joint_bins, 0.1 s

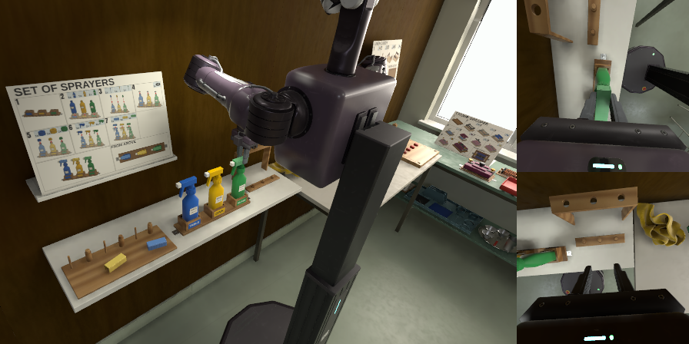R joints 103 71 -124 121 -62 -15 137, 413 -300 1053, 18 0 -98, -1 -100 0, 40. L joints 94 -4 -114 81 -67 8 86, 431 -75 1036, -1 0 -100, -100 1 1, 24. Torso joints 918. Base. Camera -351 731 1691, 55 -65 -53, -70 -70 13

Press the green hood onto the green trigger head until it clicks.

128 128 128 128 128 128 128 93 128 128 128 128 128 128 128 0 128 128 128 128
